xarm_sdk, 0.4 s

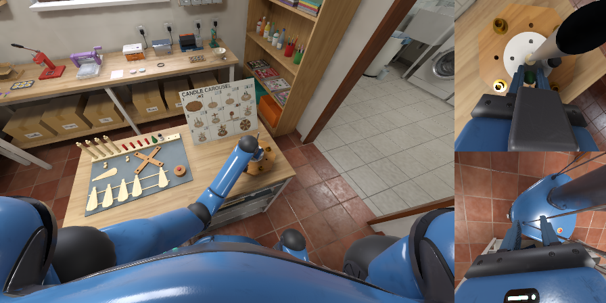R 83 -216 697, -34 1 -94, -58 79 22, 40. L 551 -117 843, 41 -21 -89, -49 -87 -2, 26. Base. Camera 103 2 1498, 58 2 -82, 3 -100 0
right.set_servo_cartesian([83.2, -215.9, 696.7, 167.1, -15.3, -140.1])
right.set_gripper_position(361)
left.set_servo_cartesian([551.3, -117.0, 842.6, -178.7, -27.4, -30.1])
left.set_gripper_position(239)
base.move(0.0, 0.0, 0.0)

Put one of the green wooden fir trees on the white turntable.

right.set_servo_cartesian([83.3, -216.0, 696.7, 167.1, -15.2, -140.1])
left.set_servo_cartesian([550.8, -135.4, 842.9, -178.7, -27.5, -6.9])
left.set_gripper_position(3)
base.move(-0.1, 0.1, 0.0)
